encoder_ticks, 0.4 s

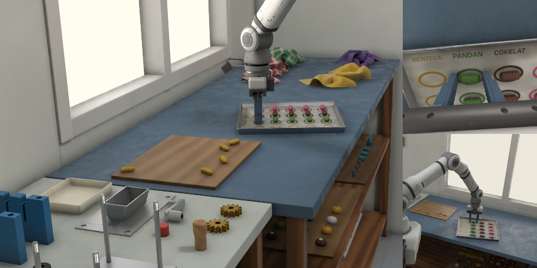R joints 50 57 83 0 40 -44, 465 -475 18, 0 0 -100, -10 -100 0, 41. Torso joints 543. Base. Camera 609 1238 490, 1 -96 -29, -100 0 -5
2613,2697,2988,2050,2508,1544,41,543,0,0,2048

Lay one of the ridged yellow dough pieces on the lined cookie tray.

2588,2633,3033,2050,2526,1628,41,543,0,0,2048
